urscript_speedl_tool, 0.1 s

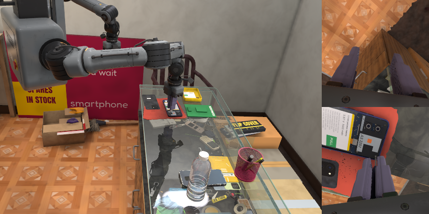R 117 704 1235, 0 100 0, 59 0 -81, 9. L -235 662 1649, 0 100 -1, 83 0 56, 50. Base. Camera 1723, 5 50 87, 100 -9 0

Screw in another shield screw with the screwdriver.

speedl(in_tool([-0.002, 0.010, 0.000, 0.01, 0.00, 2.23]), a=5) # right
rq_move(255) # right
speedl(in_tool([0.000, 0.000, 0.000, 0.00, 0.00, 0.00]), a=5) # left
rq_move(119) # left
set_base([0.000, 0.000, 0.00])
